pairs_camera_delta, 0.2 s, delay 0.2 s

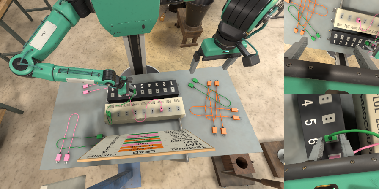R -57 -19 851, 56 33 76, 7 90 -44, 38. L 242 -96 477, 7 44 90, -99 11 2, 110. Camera 818, -7 -44 -90

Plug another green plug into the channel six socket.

R: position x=-10 y=-6 z=-16 rotation rx=+0.1 ry=+0.1 rz=+0.8 | L: position x=+0 y=+0 z=+0 rotation rx=+0.0 ry=+0.0 rz=+0.0
